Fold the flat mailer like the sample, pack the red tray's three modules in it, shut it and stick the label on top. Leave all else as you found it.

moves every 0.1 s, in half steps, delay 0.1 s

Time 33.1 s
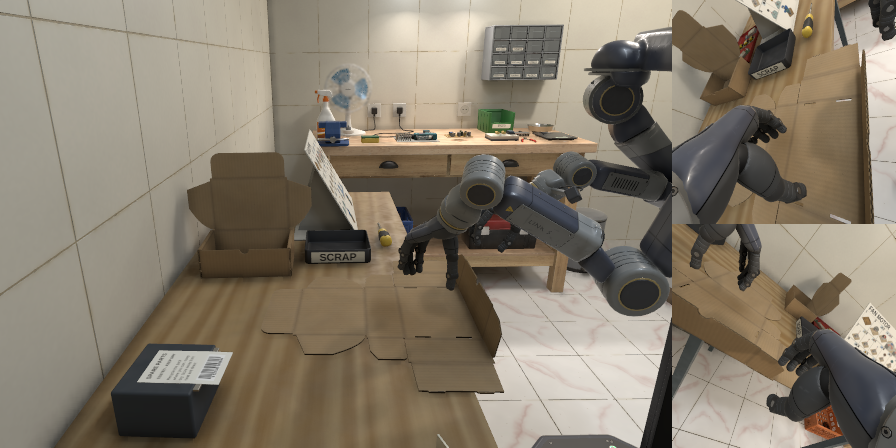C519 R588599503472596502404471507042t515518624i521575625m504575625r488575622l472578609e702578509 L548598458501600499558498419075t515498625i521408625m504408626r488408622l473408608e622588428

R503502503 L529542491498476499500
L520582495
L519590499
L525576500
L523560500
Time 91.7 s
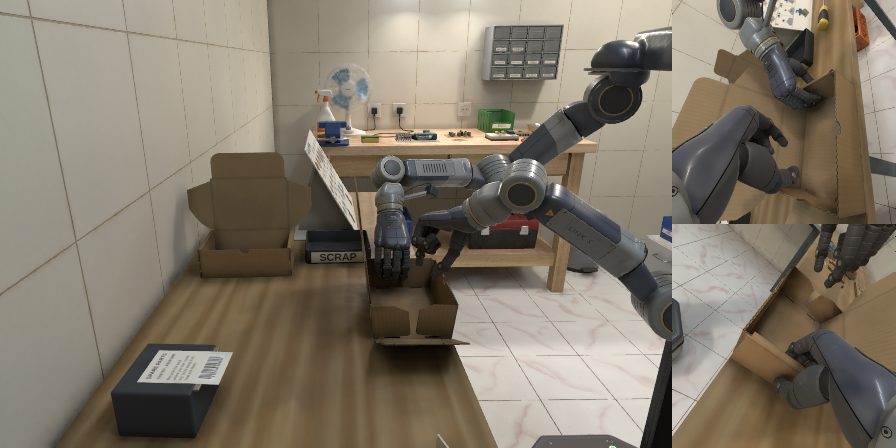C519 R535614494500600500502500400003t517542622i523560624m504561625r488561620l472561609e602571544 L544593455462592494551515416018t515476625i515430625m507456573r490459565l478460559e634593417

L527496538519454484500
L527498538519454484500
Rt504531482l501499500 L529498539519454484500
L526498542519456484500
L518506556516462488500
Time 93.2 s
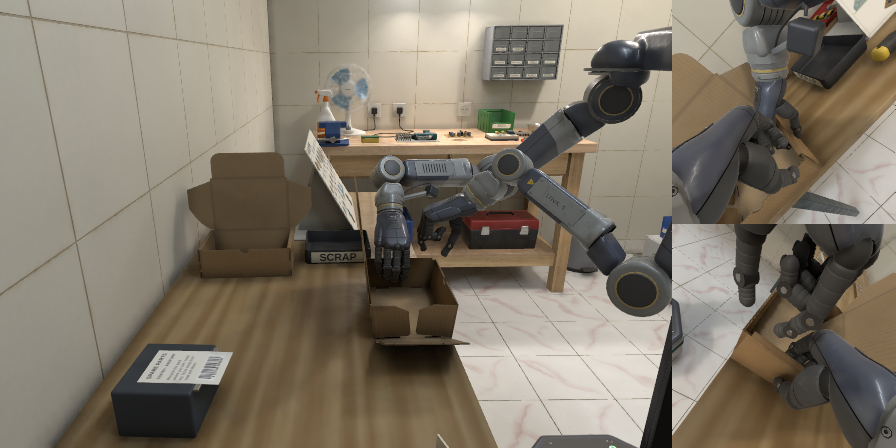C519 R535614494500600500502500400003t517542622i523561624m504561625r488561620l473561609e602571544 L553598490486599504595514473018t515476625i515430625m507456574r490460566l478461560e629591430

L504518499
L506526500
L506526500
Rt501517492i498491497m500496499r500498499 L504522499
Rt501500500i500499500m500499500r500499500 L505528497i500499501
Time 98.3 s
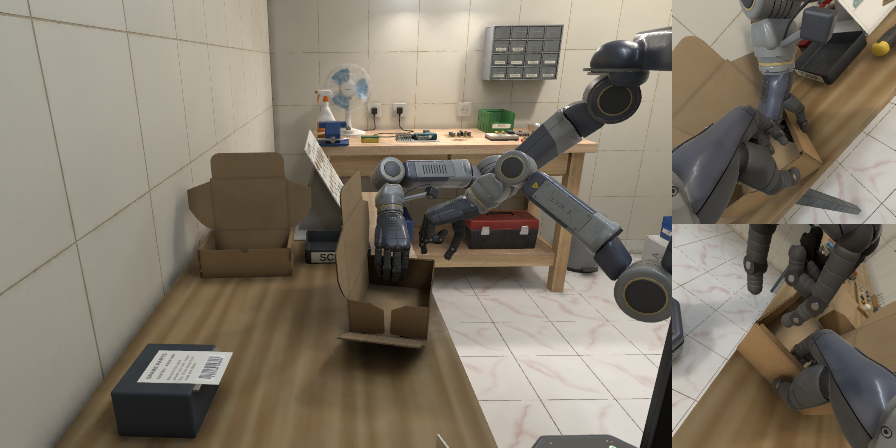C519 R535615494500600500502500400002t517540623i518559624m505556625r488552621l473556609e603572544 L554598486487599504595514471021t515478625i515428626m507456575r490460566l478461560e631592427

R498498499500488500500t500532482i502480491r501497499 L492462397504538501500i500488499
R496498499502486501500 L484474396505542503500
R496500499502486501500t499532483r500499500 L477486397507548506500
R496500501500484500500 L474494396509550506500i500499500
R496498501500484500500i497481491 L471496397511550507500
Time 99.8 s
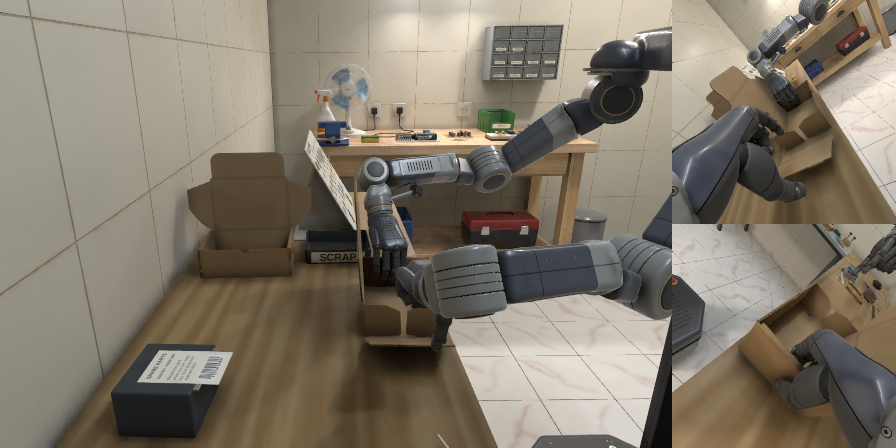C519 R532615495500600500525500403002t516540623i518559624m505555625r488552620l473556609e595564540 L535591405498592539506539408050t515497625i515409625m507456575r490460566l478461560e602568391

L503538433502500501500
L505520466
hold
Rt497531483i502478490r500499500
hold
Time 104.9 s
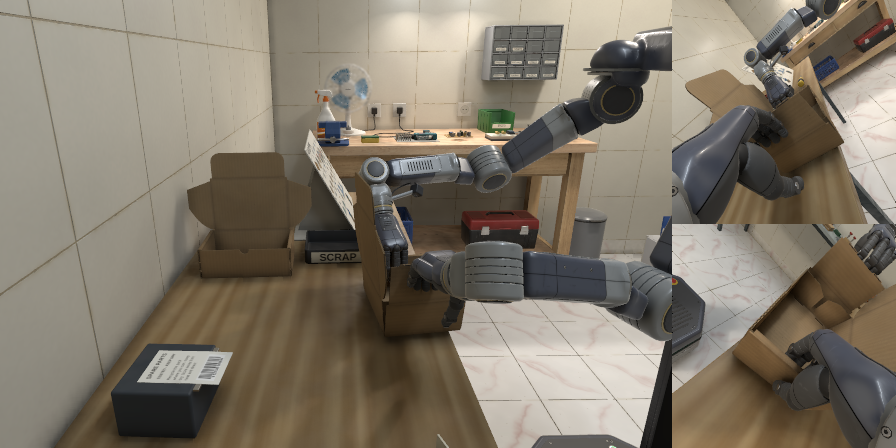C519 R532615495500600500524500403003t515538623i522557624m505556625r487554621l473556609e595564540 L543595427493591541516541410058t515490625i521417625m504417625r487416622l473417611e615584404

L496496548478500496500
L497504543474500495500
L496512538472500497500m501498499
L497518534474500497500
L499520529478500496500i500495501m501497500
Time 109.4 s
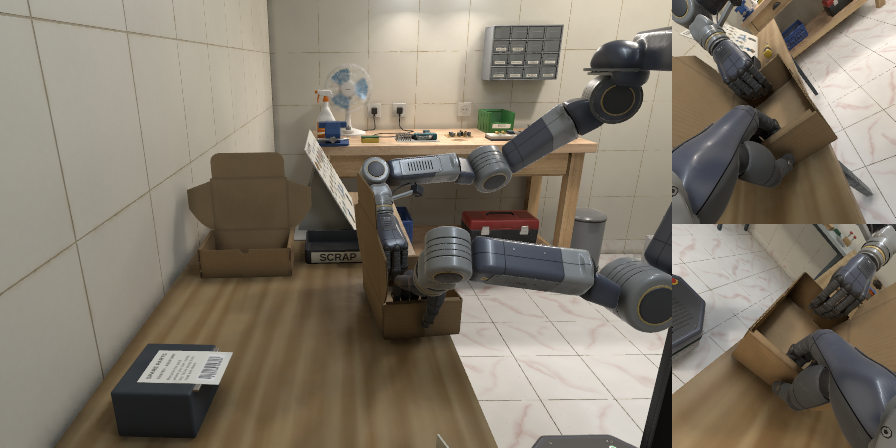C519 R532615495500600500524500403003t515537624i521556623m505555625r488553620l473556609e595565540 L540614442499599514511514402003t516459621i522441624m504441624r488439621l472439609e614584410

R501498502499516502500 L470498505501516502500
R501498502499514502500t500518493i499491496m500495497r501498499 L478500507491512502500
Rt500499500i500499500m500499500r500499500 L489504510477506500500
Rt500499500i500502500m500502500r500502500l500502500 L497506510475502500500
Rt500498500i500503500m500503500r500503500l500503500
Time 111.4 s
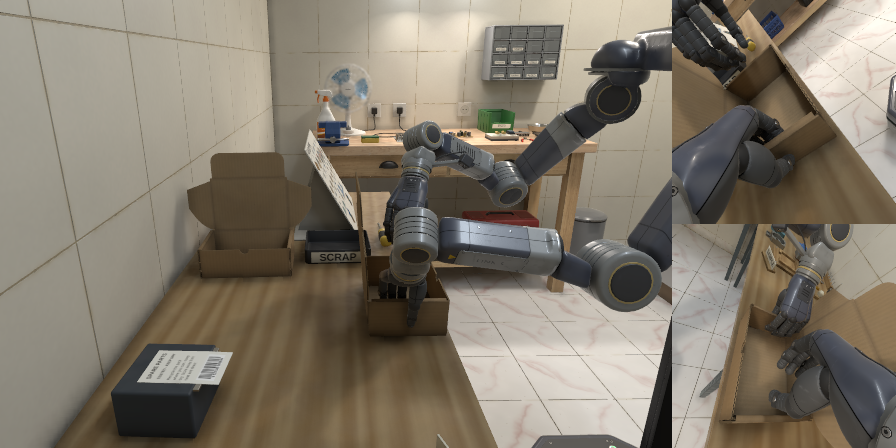C519 R541592484496600497461495408030t515524624i521570625m504570626r488571621l473573609e610577545 L534614443500600500499500400003t516460622i522441624m504441624r488441620l473441608e604577410

R531498461495552503500
R531500461495552503500e529526477
R531500461495550503500
R531500463495550503500
R531500463495552503500
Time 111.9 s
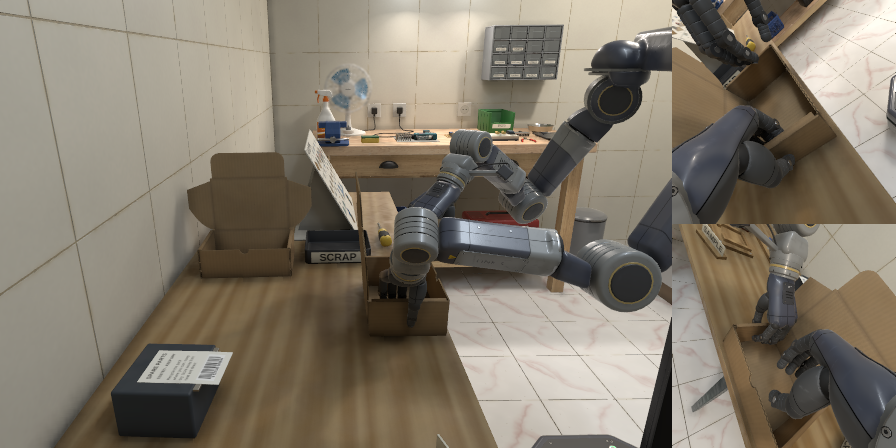C519 R549592473491599495423490437030t515524624i521570625m504570626r488571621l473573609e619586539 L534614443500600500499500400003t516460622i522441624m504441624r488441620l473441608e604577410

R525504451497548503500
R515512434498538501500
R503520418498526501500
R493528407
R491524425
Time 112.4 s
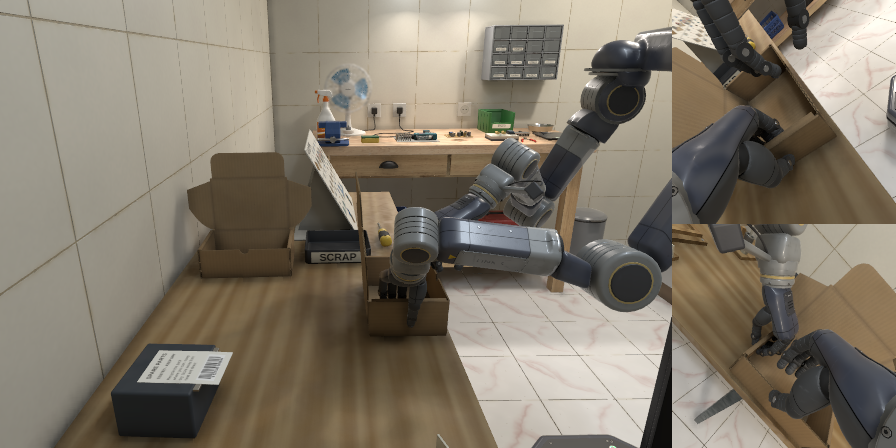C519 R554593460487599496406487469030t515524624i521570625m504570625r488571621l473573609e617587527 L534614443500600500499500400003t516460622i522441624m504441624r488441620l473441608e604577410

R495510464500500500500
hold
Lt499474487i498515494m500510495r501504499l499500500
hold
hold
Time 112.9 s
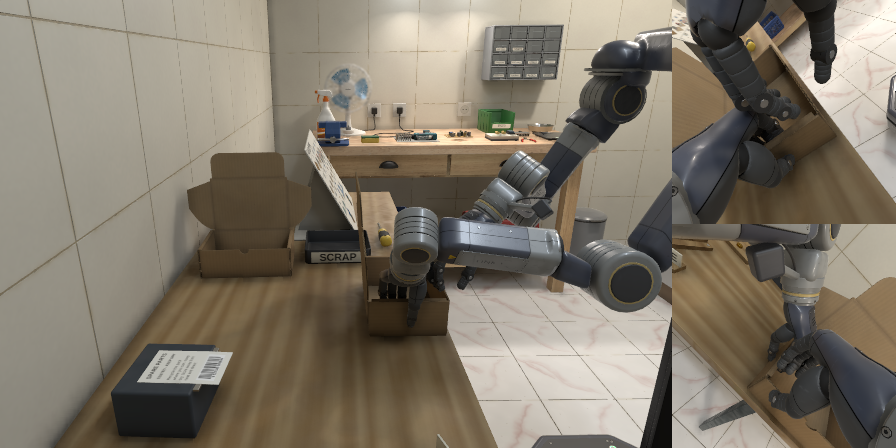C519 R553597447487599496405486472030t515524624i521570625m504570625r488571621l473573609e613585522 L534614443500600500499500400003t516460622i522441624m504441624r488441620l473441608e604577410

R499500502
R498502501
hold
hold
hold
R501512504
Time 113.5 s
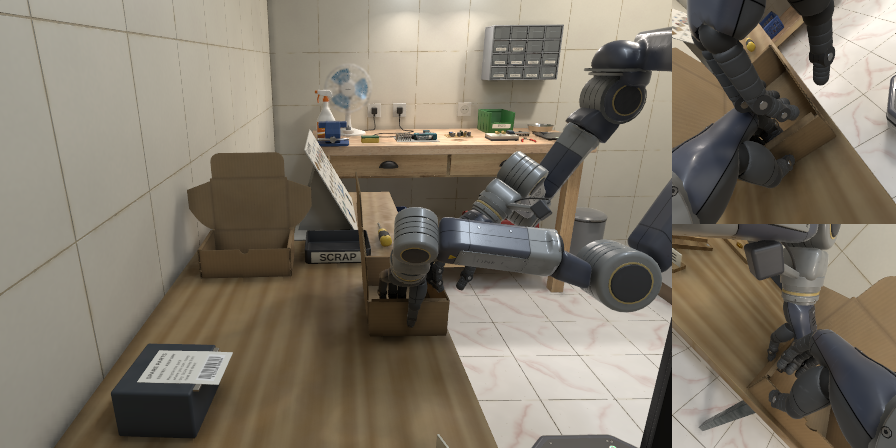C519 R552598447487599496405486471030t515524624i521570625m504570625r488571621l473573609e613585522 L534614443500600500499500400003t516460622i521442624m504441624r488441620l472441608e604577410

R500526506
R500528506
R501524504e508504508 Lt499480491i499512495m501508496l501500500
R503526503 Lt500493498i500504499m500503499r500501500l501500500
R503534503 Lt500501500i500499500m500499500r500499500l500499500
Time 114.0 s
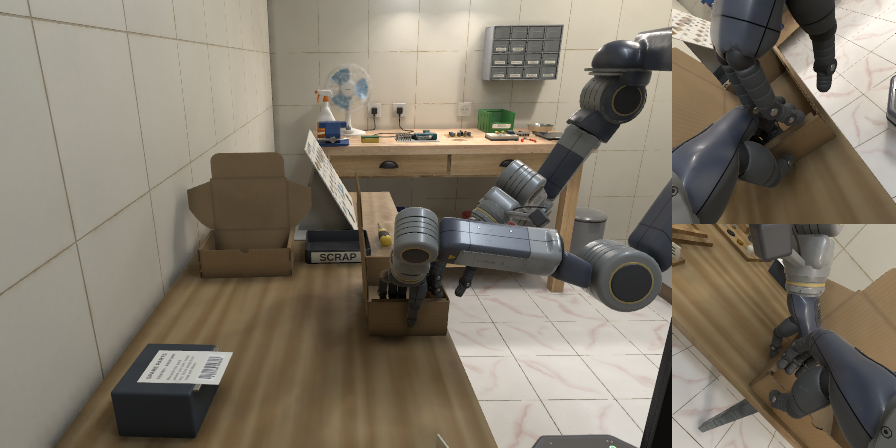C519 R552601448486599496405485471030t515524624i521569625m504570625r488571621l473573609e616586523 L534614443500600500499500400004t516460622i521441624m504441624r488441620l472441608e604576410

R505540503i500502501m500501500 Lt500502500i500498500m500498500r500498500l499498500
R505544505 Lt500503500i500497500m500497500r500497500l499496500
R507550506 Lt500503500i500496500m500496500r500495500l499495500
R507554506i500503503 Lt500508501i500494500m500495500r500495500l500493501
R507560506 Lt500508502i500496501m500496501r500496501
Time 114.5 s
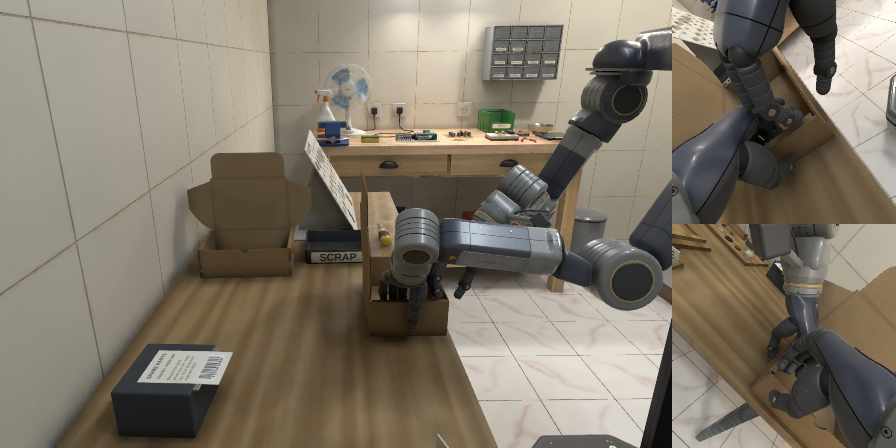C519 R552602448482598493406481472030t515524624i521569624m504569625r488571621l473573609e618587525 L534615443500600500500500400010t515463622i521438624m504439624r488438621l472438608e604576410

R498502499501500498500t500499500i500503503m500502499 L498502499500500500500t500507502
Ri500504503 Lr499498501
R492504498i500502501m500501500 Lm500499500l500499500
Ri500501500m500500501 Lt500501500
hold
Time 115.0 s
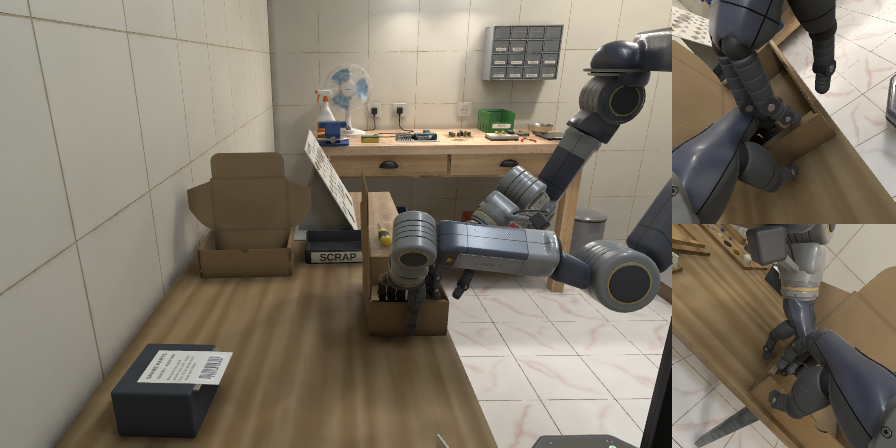C519 R551602448481598491406479472032t515523624i521569626m504571625r488571621l473573609e619588525 L534616443501600500500500400024t515473624i521434625m504434625r487433622l472431609e604577410

R504502501
R503500503t500498500i500502499m500501500r500502500l500502500 Lt500501500i500498500m500499500r500499500l500499500
R507482520506502493500t500490500i500512499m500511500r500510500l500510500 L500484500
R512458542509502488500i500513499m500513500r500511500l500508500 L502466501i500499500
R513444568506500491500i500508500m500509500r500508500l500506500 L502438501
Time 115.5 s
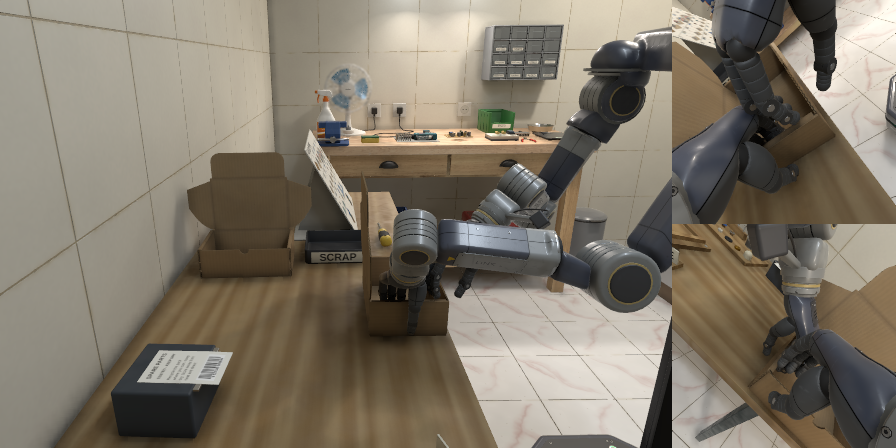C519 R552601450483598494406482472038t514521624i521574626m504573626r488573622l473576609e618588525 L534614443501600500500500400026t515474624i521432625m504433625r487432622l472430609e604577410

R516446587503498497500i500501500m500502500l500503500 L504414499t500503500i500498500m500498500r500498500l500497500
R517458600500494500500t501498500i500498500 L513412481501494502500
R516468605498486501500e552516545 L526432455503486505500t500502500
R515478607498482501500 L540466428507478506500
R515482607499480504500 L546492411508472508500
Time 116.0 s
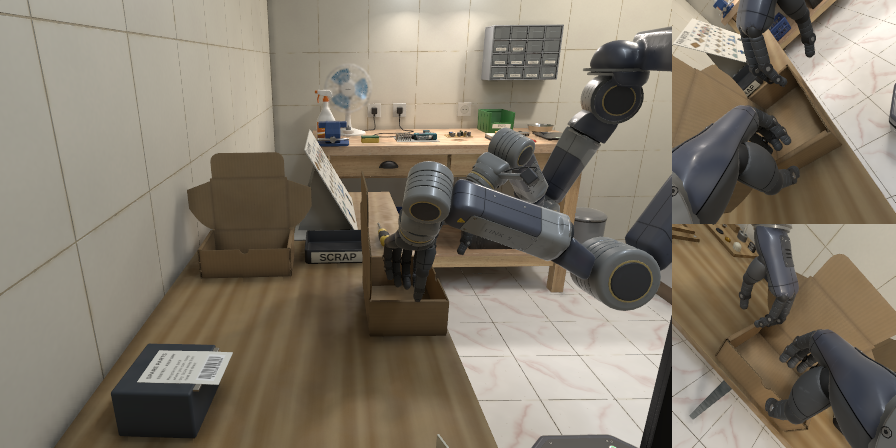C519 R556589473487599495407486467054t515513624i521581625m504582626r488581622l472583609e625590533 L536595439498600501505501400031t515476624i521430625m504431625r487430622l472427609e604576408

R513484607499478504500 L550508404508470508500
R513484609499478504500 L550510404506470510500
R512484611499478504500 L548510405506470510500
R513484609497478503500 L548510405508470510500
R513486609497478503500 L550508405508470510500
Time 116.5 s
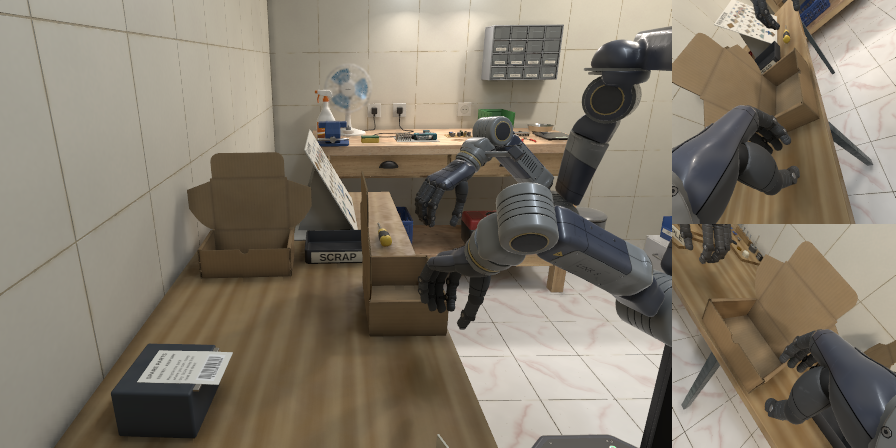C519 R559584500484598491415482451054t515513624i521581625m504582626r488581622l472583609e640593538 L547595416489599506529509405031t515476624i521430625m504430625r487430622l472427609e621587403

R513484609499478504500 L550508405508472508500
R513484609499476504500e493482552 L550510405506472508500
R514484605497478503500 L550510405506470510500
R510488571498486501500 L550508405508470510500
R506494526500494500500 L550508405508470510500
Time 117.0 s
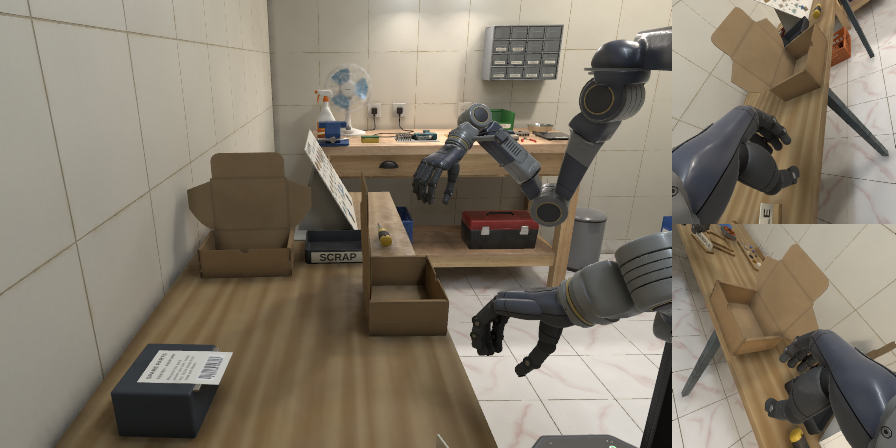C519 R562580532483597484429477434054t515513624i521581625m504582626r488581622l472583609e640590548 L561598387476597509555521419031t515476624i521430625m504430625r487430622l472427609e634592402

L550510405508470510500
R501500496 L547510407506472508500
L533506438505482505500
L514502477501492502500
L502500499
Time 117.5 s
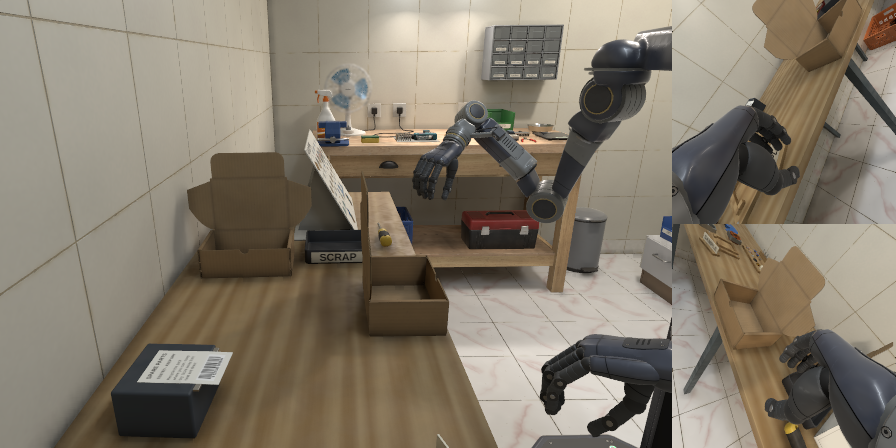C519 R563579535484597484430477432054t515513624i521581625m504582626r488581622l472583609e639589550 L573600364465593508571532437031t515476624i521430625m504430625r487430622l472427609e638593400

hold
hold
hold
hold
R504500499 L501500498
hold
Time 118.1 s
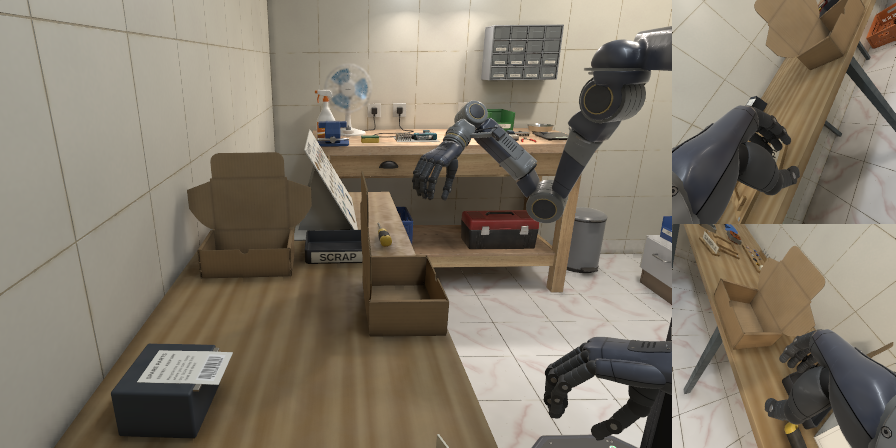C519 R563579535484597484430477432054t515513624i521581625m504582626r488581622l472583609e639589550 L573600364465594507571531437031t515476624i521430625m504430625r487430622l472427609e638593400

hold
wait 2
R500496500501498502500
R496492499503492505500e495492517
R494486500505486505500e494486531
R493484502506482508500e493478542 L500498500
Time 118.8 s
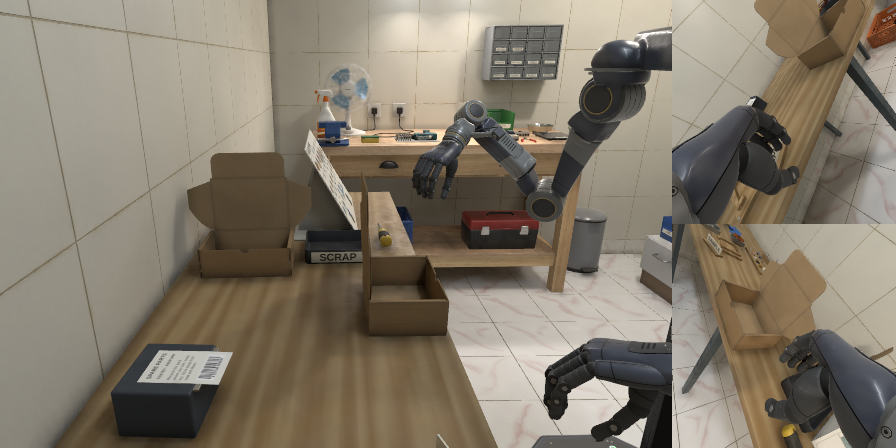C519 R562578535482597485434477429054t515513624i521581625m504582626r488581622l472583609e639589551 L573600363465594507571531437031t515476624i521430625m504430625r487430622l472427609e638593400

R493482504506478508500e494472548
R493480504508474508500e495462559
R496480509511472507500e499452568
R500486516511472505500e504444571
R505490522510474503500e511436575
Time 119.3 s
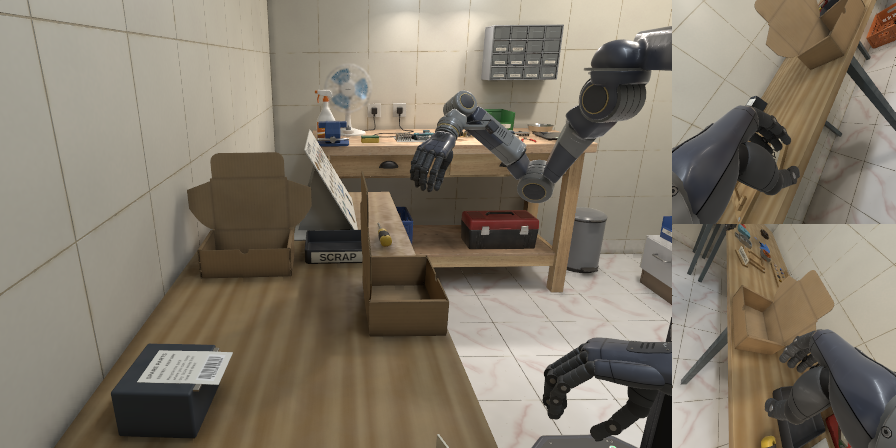C519 R560574537479597489453480414054t515513624i521581625m504582626r488581622l472583609e638580566 L572600363465594507571531437031t515476624i521430625m504430625r487430622l472427609e638593400

R511496530509476498500e518428575
R516500541508478494500e524418573
R522504551506484493500e532412566
R526506559506490491500e539410558
R530508566505496489500e539404549
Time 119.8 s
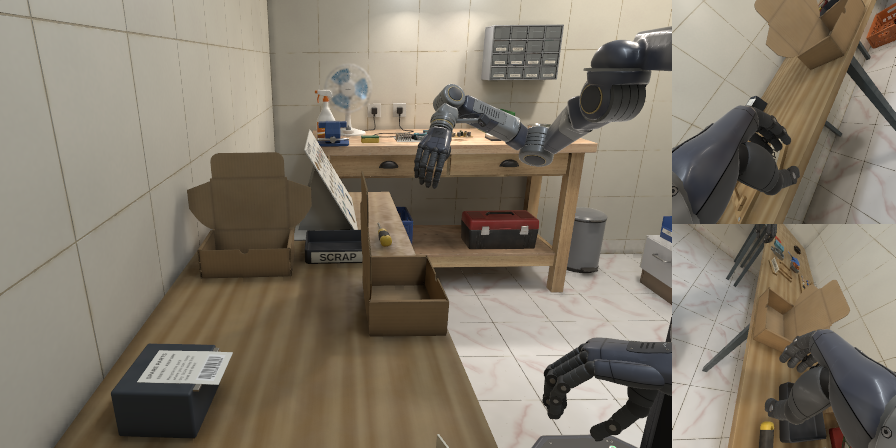C519 R564574548485599492471488405054t515513624i521581625m504582626r488581622l472583609e644559586 L572600363465594507571531437031t515476624i521430625m504430625r487430622l472427609e638593400

R533506573503502488500e541404540
R534504575503506488500e542408530
R535502573503510490500e542416519
R535502571503512490500e538424512
R533500564502512492500e531436506
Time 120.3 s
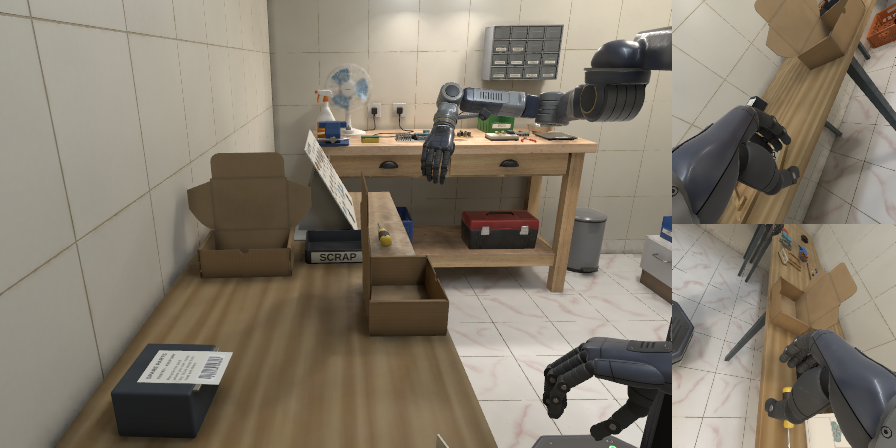C519 R573576568495600496465494406054t515513624i521581625m504582626r488581622l472583609e656534595 L572600363465594507571531437031t515476624i521430625m504430625r487430622l472427609e638593400

R529498555503512495500e524448502
R522496543503510497500e518456501
R517496529502506499500e511470497
R510498515501504498500e506488500
Re500498500
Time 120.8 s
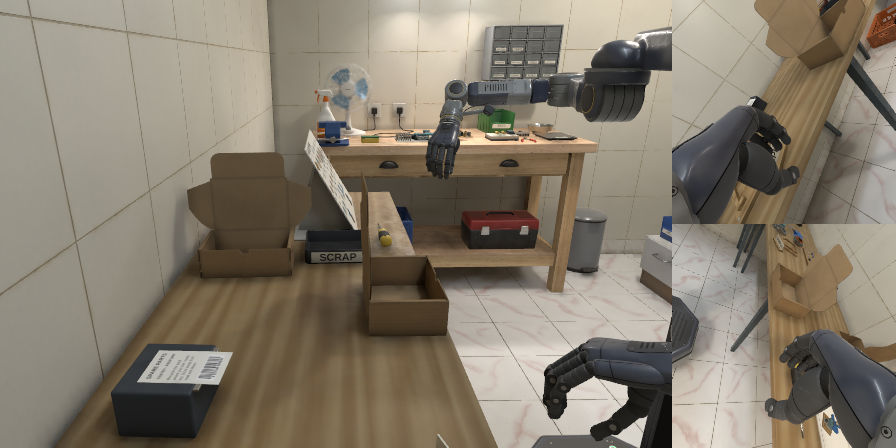C519 R579575580499600498458497409054t515513624i521581625m504582626r488581622l472583609e662521596 L572600363465594507571531437031t515476624i521430625m504430625r487430622l472427609e638593400

R501498498500500500500
hold
hold
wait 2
R502494499 L502494499
R502482499e500482500 L502482499e498488499
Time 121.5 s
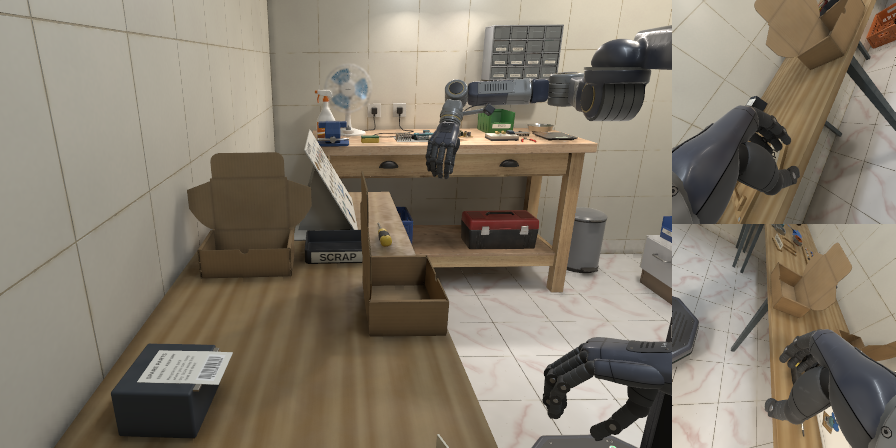C519 R579575580499600498457497410054t515513624i521581625m504582626r488581622l472583609e663520596 L572600363465594507571531437031t515476624i521430625m504430625r487430622l472427609e638592400

R502468499e500466500 L502470499e498470499
R502458499e500458500 L502458499e500458500
R502450499e500454500 L502450499e499456498
R502446499e500454500 L502448501e497456497
R502452499e500456500 L502454501e499458498
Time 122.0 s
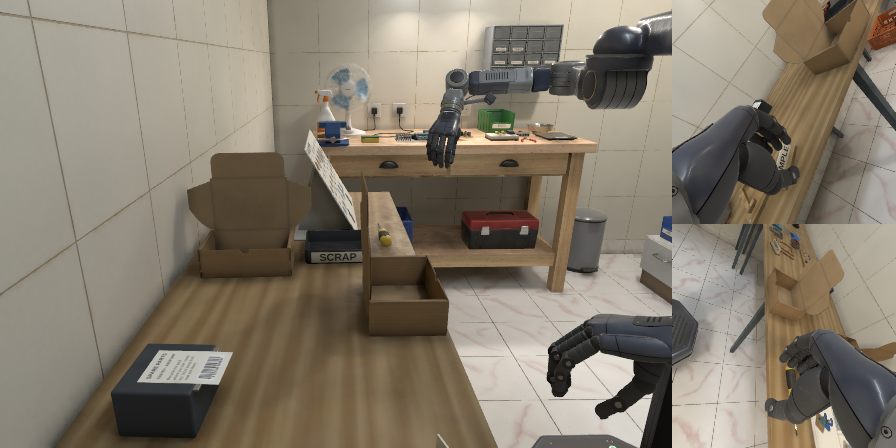C519 R579568580499600498457497410054t515513624i521581625m504582626r488581622l472583609e663512596 L573593363465594507571531437031t515476624i521430625m504430625r487430622l472427609e637584400

R502458499e500460500 L502458499e498458499
R502460499e498460499 L501460498e500458500
R502456499e498458499 L501456498e501458498
R502456499e498458499 L502458499e500458500
R502456499e498458499 L502458499e500458500
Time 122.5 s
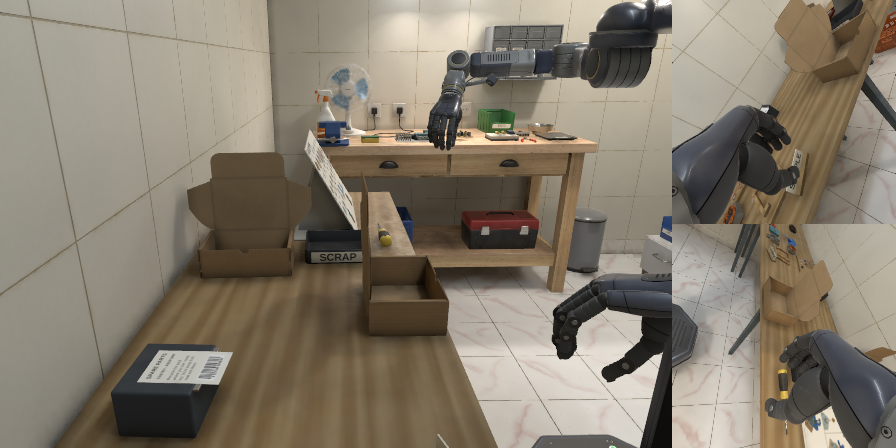C519 R579554580499600498457497410054t515513624i521581625m504582626r488581622l472583609e663500596 L572579363465594507571531437031t515476624i521430625m504430625r487430622l472427609e637573399

R502458499e498460499 L502460501e500458500
R502460501e498460499 L502460499e500458500
R502458501e498458499 L502460499e500458500
R502464499e498460499 L502464499e501460502
R502474499e498468499 L502474499e503464505
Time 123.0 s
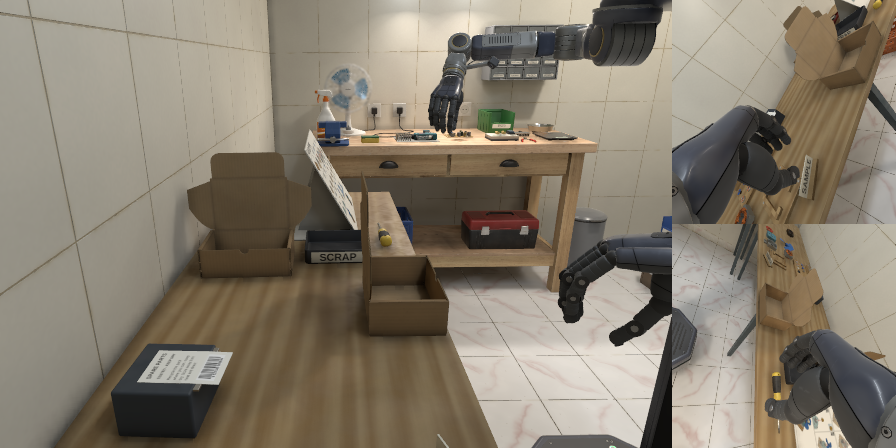C519 R579544580499600498457497410054t515513624i521581625m504582626r488581622l472583609e663489596 L572569363465594507571531437031t515476624i521430625m504430625r487430622l472427609e637561399

R502488499
hold
hold
hold
hold
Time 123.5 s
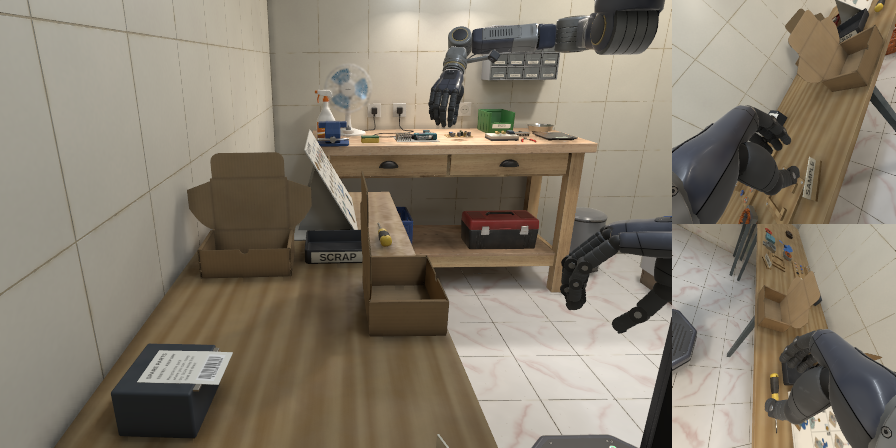C519 R579540580499600498457497410054t515513624i521581625m504582626r488581622l472583609e663485596 L572565363466594507571531437031t515476624i521430625m504430625r487430622l472427609e638557400

hold
B501497502
B504491506
B507484512
B509477517
B512470522
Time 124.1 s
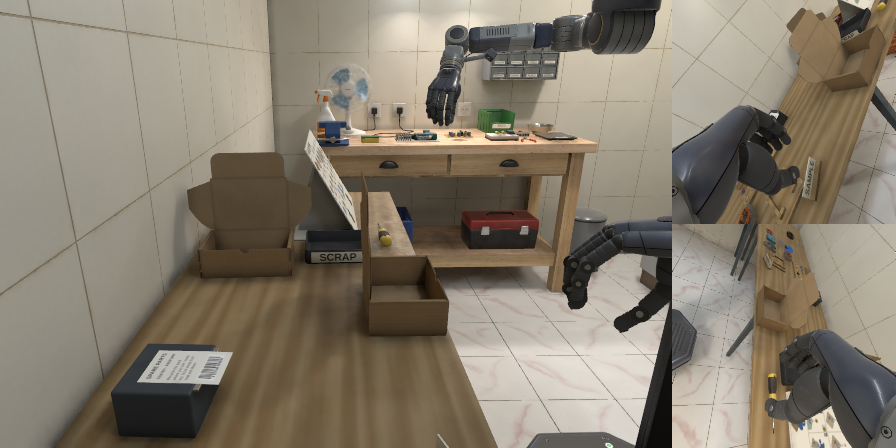C519 R576539581499600498458498409054t515513624i521581625m504582626r488581622l472583609e659484599 L573565364465593507572532439031t515476624i521430625m504430625r487430622l472427609e637557403

L500496506 B515463526
B517458530
B519454534
B522449538
B524445541
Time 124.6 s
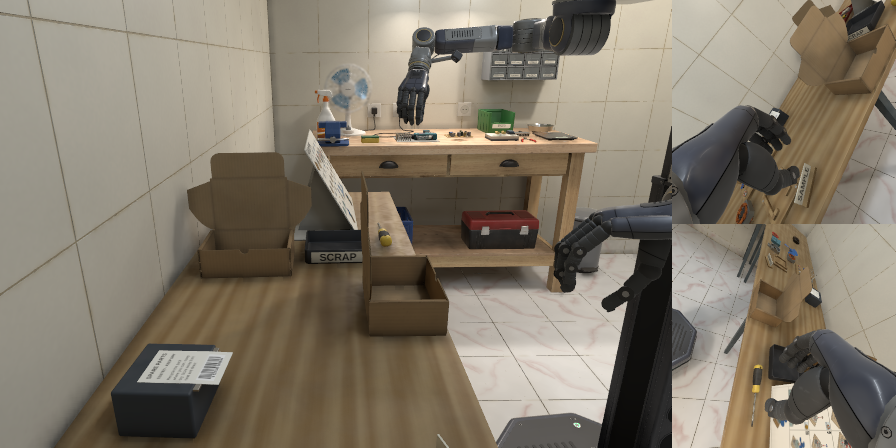C519 R555539591499600498468498405054t515513624i521581625m504582626r488581622l472583609e636484617 L575564375465594503578531446031t515476624i521430625m504430625r487430622l472427609e635557420

B525442543
B526440545
B528437546
B528436547
B528436547
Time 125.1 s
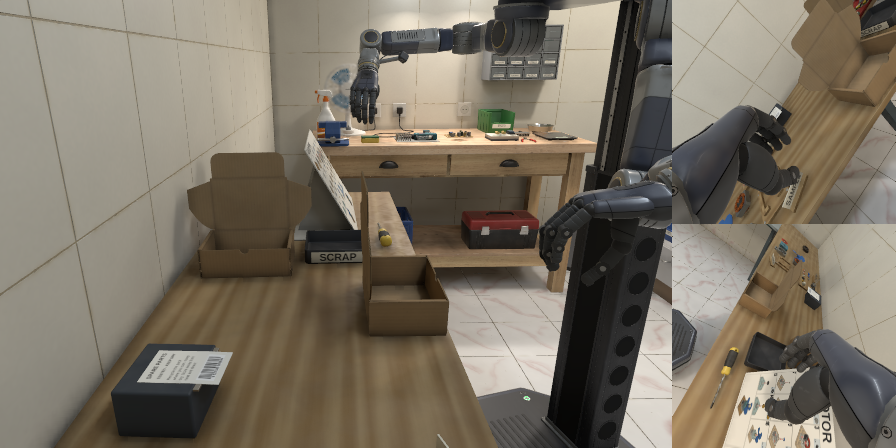C519 R521539601500600497484497401054t515513624i521581625m504582626r488581622l472583609e597484640 L577564391465594497586531460031t515476624i521430625m504430625r487430622l472427609e628557445

B528437547
B527438546
B526439545
B525442543
B524445541
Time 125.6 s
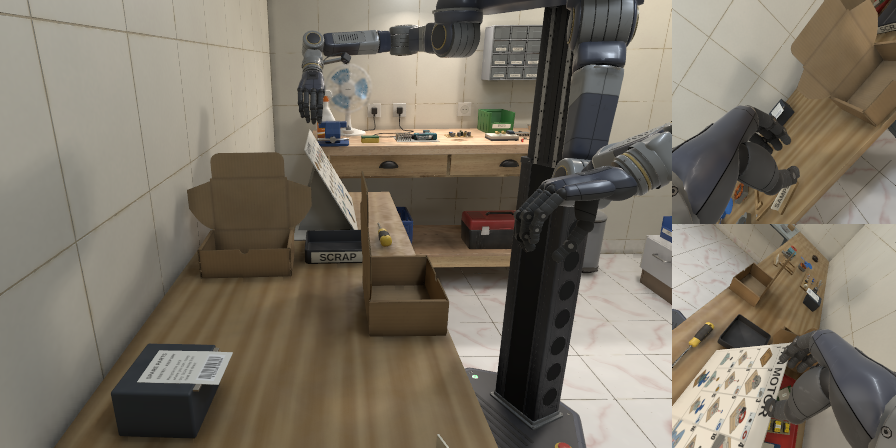C519 R483540606501600497502497400054t515513624i521581625m504582626r488581622l472583609e551484657 L575564409466594491592531476031t515476624i521430625m504430625r487430622l472427609e616557471

B522449537
B519454534
B517459530
B515465526
B512471522
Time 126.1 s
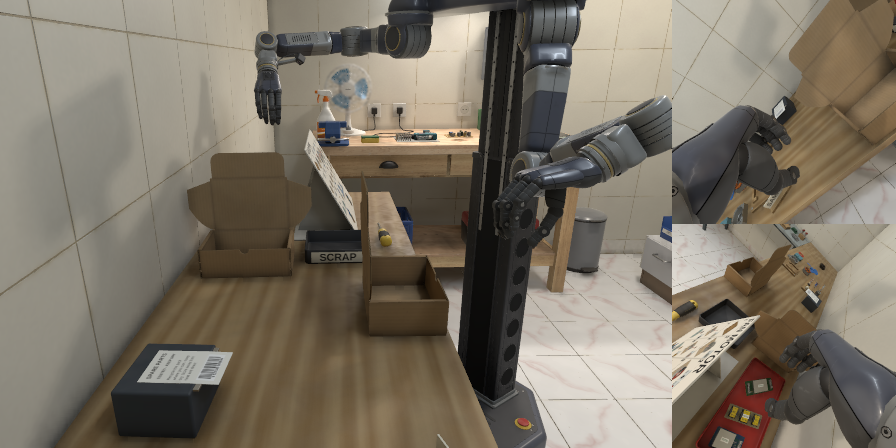C519 R453540604501600497516497401054t515513624i521581625m504582626r488581622l472583609e514484665 L571564422468594486594531489031t515476624i521430625m504430625r487430622l472427609e604557489

B509477517
B506483512
B504491506
hold
hold
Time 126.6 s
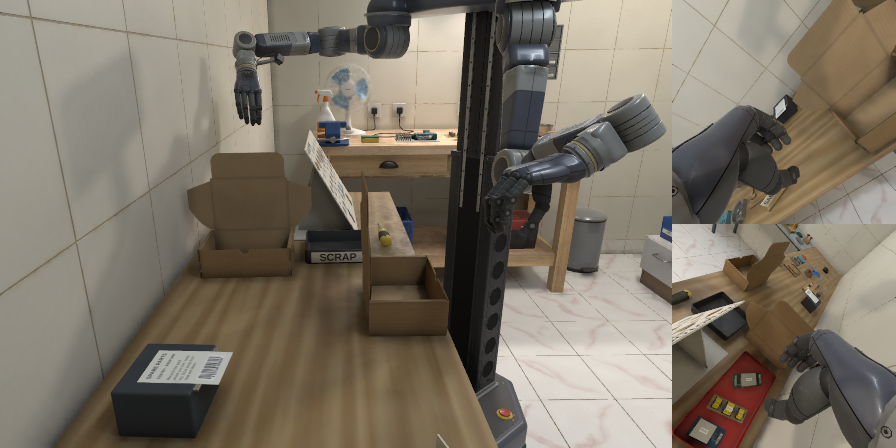C519 R441540603501600498521497402054t515513624i521581625m504582626r488581622l472583609e498484666 L569564427468594485595531494031t515476624i521430625m504430625r487430622l472427609e598557496

hold
hold
hold
R493536502
R489572503e486538490
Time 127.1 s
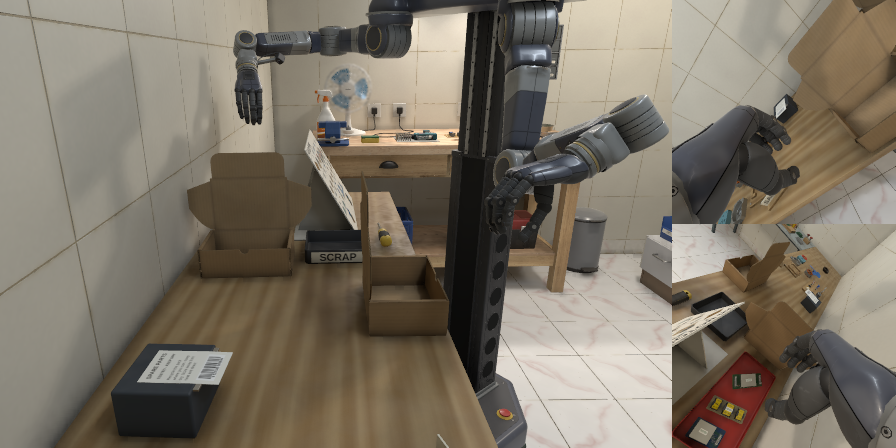C519 R442539602501600498521498402054t515513624i521581625m504582626r488581622l472583609e498484666 L570564427468594485595531494031t515476624i521430625m504430625r487430622l472427609e598557496

R489584501e487542488 Le500500500
R489582501e488540489
R489582501e484548483
R489582501e484546481
R489584501499498502500e485544479
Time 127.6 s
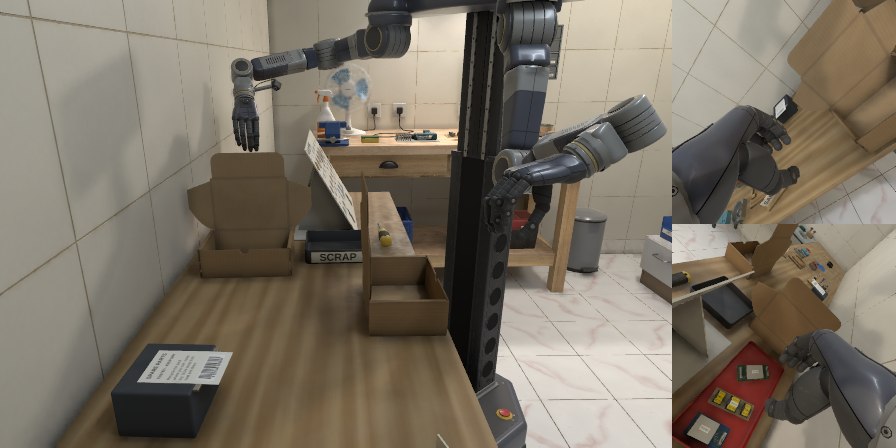C519 R438558603501600497521497402054t515513624i521581625m504582626r488581622l472583609e494496663 L569564427468594485595531494031t515476624i521430625m504430625r487430622l472427609e598557496

R489584503e483544477
R487582501e482546473
R487582501e481548468
R489582501e482544466
R491576502
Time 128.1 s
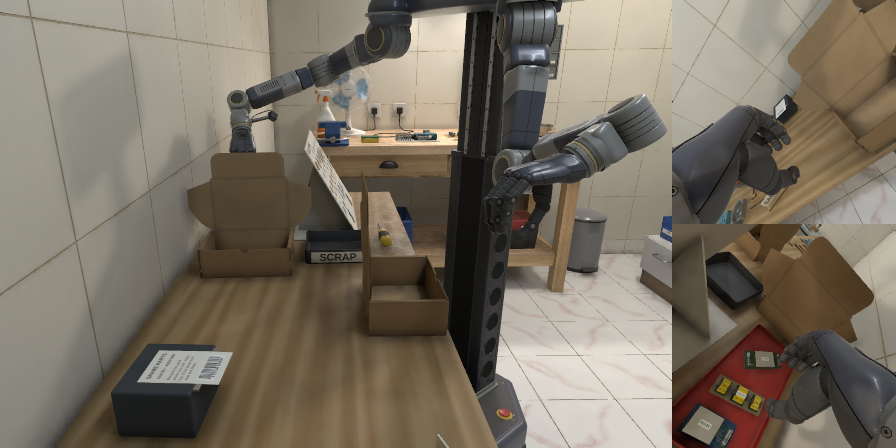C519 R434582603501600497522497403054t515513624i521581625m504582626r488581622l472583609e490508656 L569564427468594485595531494031t515476624i521430625m504430625r487430622l472427609e598557496

R496546501
hold
R501498502
hold
R504504501
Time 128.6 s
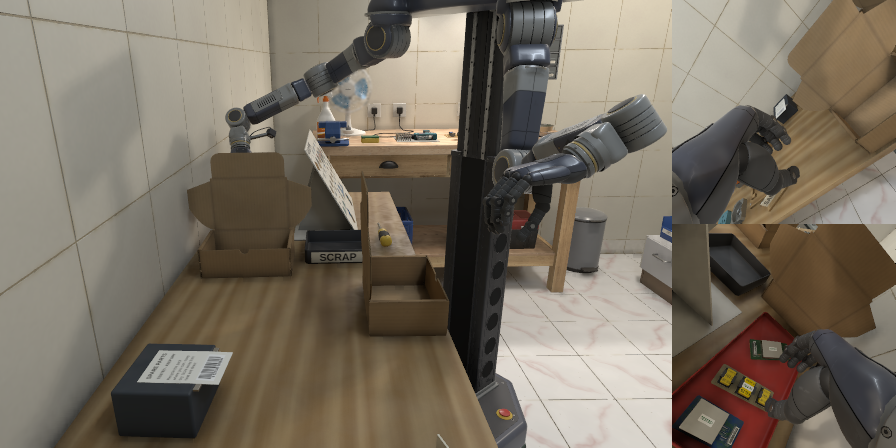C519 R432595603501600497522497403054t515513624i521581625m504582626r488581622l472583609e488514652 L569564427468594485595531494031t515476624i521430625m504430625r487430622l472427609e598557496

R514536502
R524570504
R525584507e504540478
R519580505
R512564503502498501500
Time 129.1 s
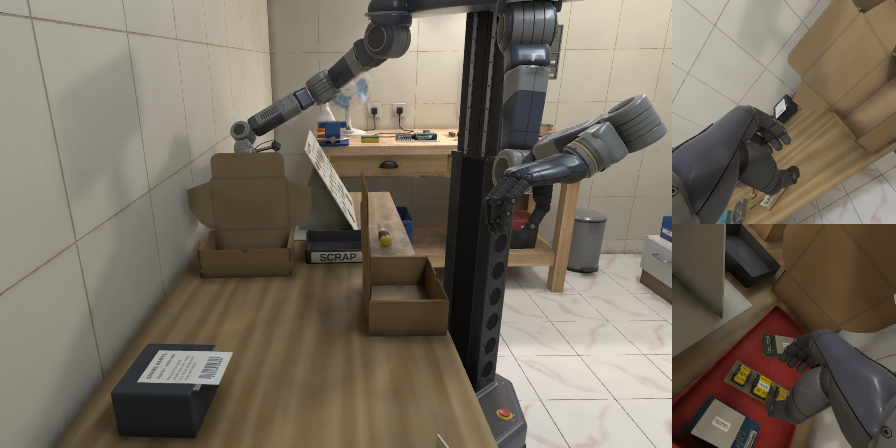C519 R436608604501600497522497403054t515513624i521581625m504582626r488581622l472583609e490521649 L569564427468594485595531494031t515476624i521430625m504430625r487430622l472427609e598557496

R506546502
R502524501
hold
Rt499505500i500496500m500495500r500496500l500495500
R502500501t499512500i500488500m500487500r500488500l500487500
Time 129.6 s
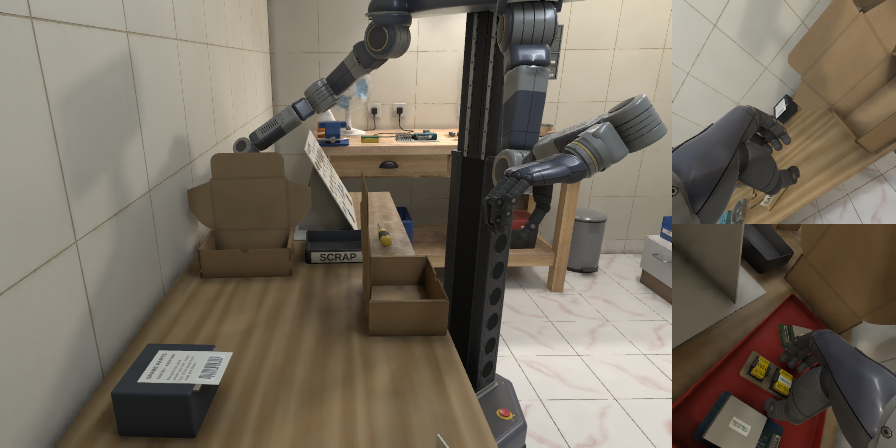C519 R437618604501600498523498403054t516512624i521581625m504582626r488581622l472583609e489526643 L569564427468594485595531494031t515476624i521430625m504430625r487430622l472427609e598557496

Ri500488500m500487500r500488500l500487500
Rt500511500i500488500m500487500r500488500l500487500
Rt500511500i500495500m500494499r500495500l500495500
Rt500504500i500495500r500495500l500496500
Rt500504499i500498500r500495500l500497500
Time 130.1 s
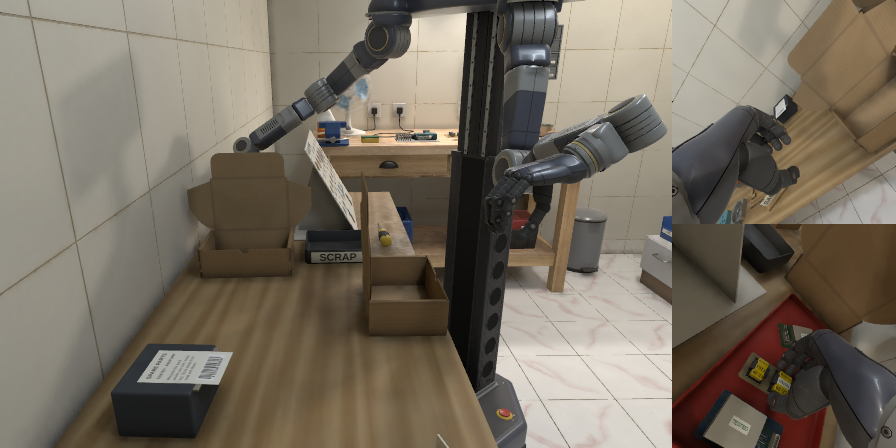C519 R437618605500600498523498403032t515521625i521568626m504567626r488567622l472567609e489526643 L569564427468594485595531494031t515476624i521430625m504430625r487430622l472427609e598557496

Rt501511497i500495498m500496498
Rt501518495i500492497m500495498r500498499
Rr500497499
Rt501519496i500491498m500494499l500498500
Rr500498499
hold
